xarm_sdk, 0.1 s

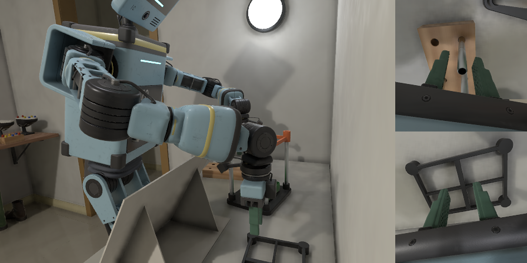R 499 -323 838, 0 0 -100, 14 99 0, 36. L 420 247 854, 0 0 -100, -41 -91 0, 36. Base. Camera 517 -867 1176, -26 95 -19, 97 25 -6
right.set_servo_cartesian([499.4, -323.3, 838.1, 179.9, -0.1, 172.0])
right.set_gripper_position(276)
left.set_servo_cartesian([419.6, 247.4, 854.5, 179.9, -0.1, -24.2])
left.set_gripper_position(276)
base.move(0.0, 0.0, 0.0)

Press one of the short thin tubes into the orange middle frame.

right.set_servo_cartesian([499.4, -323.4, 838.1, 179.9, -0.1, 172.0])
left.set_servo_cartesian([419.6, 247.1, 854.9, 179.9, -0.2, -24.2])
base.move(-0.1, 0.0, 0.0)
